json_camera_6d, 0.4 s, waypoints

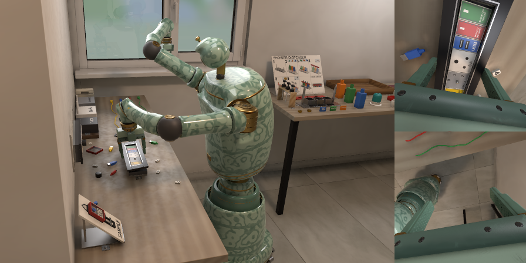R -185 -388 2098, -5 92 40, -29 -40 87, 110. L -281 94 1604, 6 90 43, 95 -17 24, 86. Base. Camera 789, 5 -92 -40
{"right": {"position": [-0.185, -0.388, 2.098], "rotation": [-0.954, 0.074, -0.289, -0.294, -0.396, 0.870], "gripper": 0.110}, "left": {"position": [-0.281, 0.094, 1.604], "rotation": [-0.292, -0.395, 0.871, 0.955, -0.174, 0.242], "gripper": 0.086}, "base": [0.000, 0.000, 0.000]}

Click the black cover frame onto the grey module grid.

{"right": {"position": [-0.185, -0.388, 2.098], "rotation": [-0.954, 0.074, -0.289, -0.294, -0.396, 0.870], "gripper": 0.110}, "left": {"position": [-0.277, 0.098, 1.602], "rotation": [-0.300, -0.399, 0.867, 0.953, -0.155, 0.259], "gripper": 0.078}, "base": [0.000, 0.000, 0.000]}
